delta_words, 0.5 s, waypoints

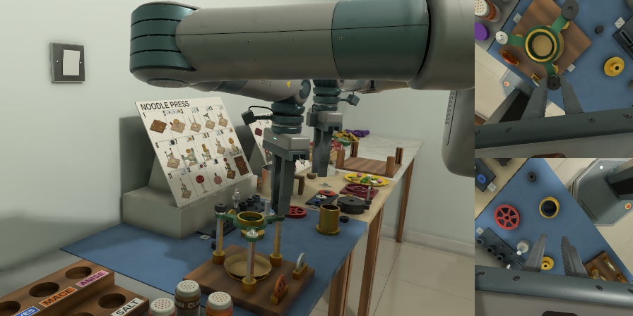R 237 258 1037, 1 100 0, 18 0 -98, 32. L 109 288 815, 0 100 0, -35 0 94, 26. Base. Camera 449, 1 22 98, 100 -5 0

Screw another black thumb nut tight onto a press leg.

R right 0 L right 1 down 4 cw 20 close 26 B500500500
